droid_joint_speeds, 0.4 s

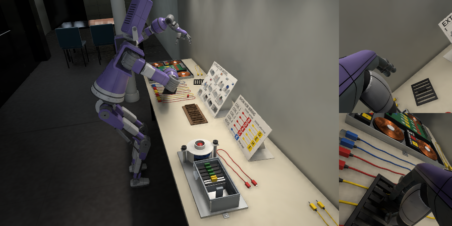R joints 82 7 -90 96 39 -55 25, 376 187 25, 0 0 -100, 36 93 0, 25, tips 15 27 125, 23 66 126, 6 67 125, -10 40 66. L joints 119 68 -65 102 80 -81 24, 541 318 368, 0 0 -100, -99 15 0, 96, tips 15 12 123, 24 -105 124, 6 -106 125, -10 -40 66. Torso joints 404. Base. Camera 40 -1719 883, 14 86 -49, 98 -20 -6

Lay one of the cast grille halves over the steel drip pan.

[0.00, 0.00, 0.00, 0.00, 0.00, 0.00, 0.00, 0.88, 0.000, 0.018, 0.000, 0.000, -0.021, 0.000, 0.000, -0.016, 0.000, 0.000, 0.000, 0.000, 0.00, 0.00, 0.00, 0.00, 0.00, 0.00, 0.00, 0.20, 0.000, -0.031, 0.003, 0.001, 0.042, 0.004, 0.000, 0.033, 0.000, 0.000, 0.000, 0.000, 0.000, 0.000, 0.000, 0.000]
